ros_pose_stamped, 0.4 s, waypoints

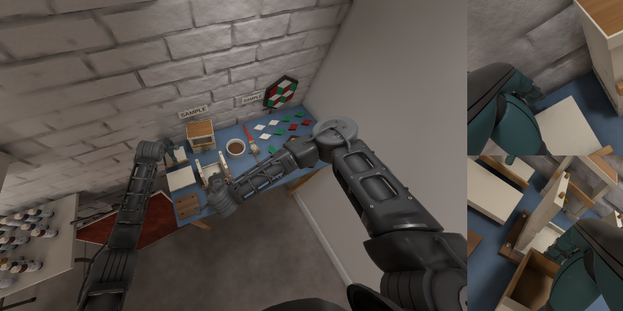R 426 -29 62, -4 -1 -100, 100 -9 -4, 80, tips 15 -1 125, 21 95 127, 4 93 125, -12 94 122. L 689 107 59, -3 -11 -99, -100 0 3, 96, tips 15 13 123, 21 -102 125, 4 -106 125, -13 -106 122. Camera 220 -24 736, 44 -18 -88, -38 -93 0
right_pose: {position: {x: 0.4264, y: -0.0288, z: 0.0620}, orientation: {x: -0.737, y: -0.675, z: 0.017, w: 0.009}}
right_gripper: {position: 0.0800}
right_thumb: {thumb_x: 0.0150, thumb_y: -0.0006, thumb_z: 0.1248}
right_index: {index_x: 0.0206, index_y: 0.0952, index_z: 0.1271}
right_middle: {middle_x: 0.0039, middle_y: 0.0935, middle_z: 0.1254}
right_ring: {ring_x: -0.0120, ring_y: 0.0936, ring_z: 0.1216}
left_pose: {position: {x: 0.6889, y: 0.1073, z: 0.0588}, orientation: {x: 0.705, y: -0.707, z: 0.027, w: 0.051}}
left_gripper: {position: 0.0960}
left_thumb: {thumb_x: 0.0148, thumb_y: 0.0128, thumb_z: 0.1228}
left_index: {index_x: 0.0207, index_y: -0.1018, index_z: 0.1255}
left_middle: {middle_x: 0.0037, middle_y: -0.1062, middle_z: 0.1251}
left_ring: {ring_x: -0.0126, ring_y: -0.1063, ring_z: 0.1216}

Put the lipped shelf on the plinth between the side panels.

right_pose: {position: {x: 0.4319, y: -0.0298, z: 0.0622}, orientation: {x: -0.732, y: -0.681, z: -0.022, w: 0.019}}
right_gripper: {position: 0.0652}
right_thumb: {thumb_x: 0.0160, thumb_y: 0.0504, thumb_z: 0.1168}
right_index: {index_x: 0.0205, index_y: 0.0732, index_z: 0.1285}
right_middle: {middle_x: 0.0042, middle_y: 0.0772, middle_z: 0.1235}
right_ring: {ring_x: -0.0121, ring_y: 0.0867, ring_z: 0.1217}
left_pose: {position: {x: 0.6886, y: 0.1076, z: 0.0586}, orientation: {x: 0.705, y: -0.707, z: 0.027, w: 0.051}}
left_thumb: {thumb_x: 0.0150, thumb_y: 0.0123, thumb_z: 0.1232}
left_index: {index_x: 0.0208, index_y: -0.1055, index_z: 0.1247}
left_middle: {middle_x: 0.0037, middle_y: -0.1063, middle_z: 0.1250}
left_ring: {ring_x: -0.0125, ring_y: -0.1065, ring_z: 0.1216}
